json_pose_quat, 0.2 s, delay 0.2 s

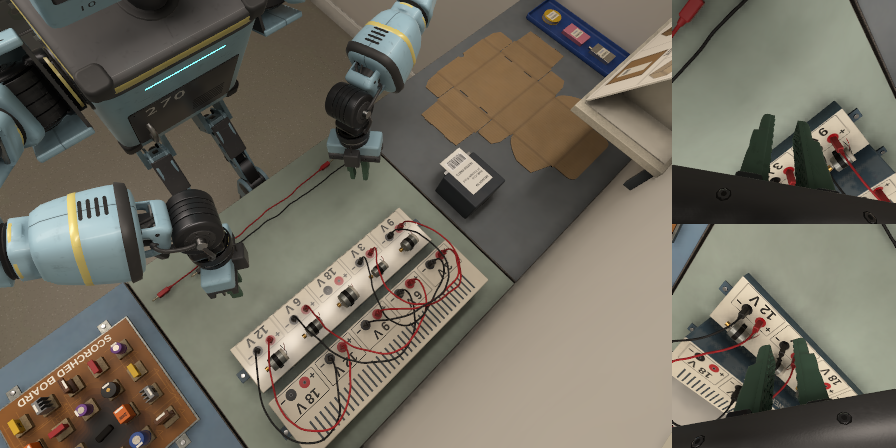R 502 -171 190, 24 -3 -97, -84 50 -23, 19. L 452 203 119, 25 6 -97, 78 58 24, 19. Base. Camera 721 -186 923, -24 30 -92, 66 74 7
{"right": {"position": [0.502, -0.171, 0.190], "rotation": [0.099, -0.496, 0.860, -0.075], "gripper": 0.019}, "left": {"position": [0.452, 0.203, 0.119], "rotation": [0.098, 0.451, 0.883, 0.083], "gripper": 0.019}, "base": [0.000, 0.000, 0.000]}

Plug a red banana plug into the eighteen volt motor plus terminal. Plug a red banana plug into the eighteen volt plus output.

{"right": {"position": [0.450, -0.214, 0.178], "rotation": [-0.017, -0.567, 0.812, -0.136]}, "left": {"position": [0.413, 0.200, 0.120], "rotation": [-0.018, 0.531, 0.836, 0.139]}}
